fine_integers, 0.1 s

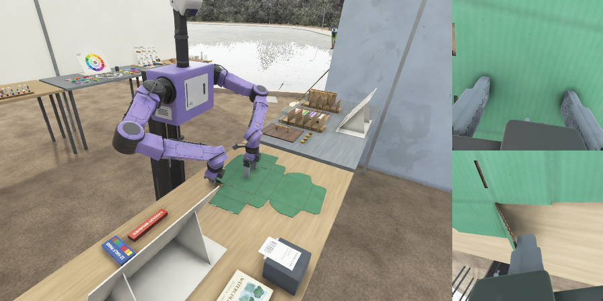R 339 -201 830, -29 33 -90, 2 -94 -35, 0. L 441 10 795, 0 0 -100, 0 -100 0, 88. Base. Camera 833 -1007 1514, -41 77 -48, 88 48 3
33932,-20061,83034,-27561,-998,4052,0,44108,1013,79491,31413,77,51,8831,0,0,0

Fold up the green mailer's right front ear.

33866,-15881,83598,-27660,-563,1724,0,44123,1106,78597,31408,101,42,8958,1,0,-2
